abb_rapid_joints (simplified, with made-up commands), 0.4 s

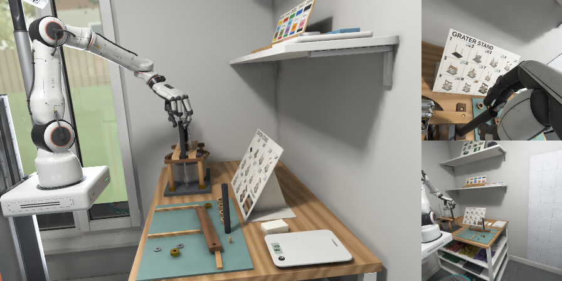R joints -47 1 114 -65 73 78, 499 267 337, 5 -1 -100, 87 -50 5, 34, tips 22 39 176, 34 94 178, 8 94 177, -14 58 93, -31 55 84. Torso joints 586. Base. Camera 589 -1141 554, 3 98 -21, 100 -5 -8
MoveAbsJ [-46.7,1.2,114.0,-65.0,72.5,77.7], v10, fine, tool0;
g_MoveTo 34.3;
Set_thumb [21.5,38.6,176.2];
Set_index [33.6,94.4,178.1];
Set_middle [8.4,93.9,177.4];
Set_ring [-13.7,57.8,92.7];
Set_little [-30.5,55.2,84.3];
Set_torso [586.1];
Set_base [0.0,0.0,0.0];

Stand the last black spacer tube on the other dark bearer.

MoveAbsJ [-46.7,-0.8,109.6,-64.8,78.3,70.7], v150, fine, tool0;
g_MoveTo 34.5;
Set_thumb [21.7,38.0,176.2];
Set_index [33.6,94.7,177.5];
Set_ring [-13.7,56.7,94.1];
Set_little [-29.7,55.4,84.0];
Set_base [-0.1,0.1,0.0];
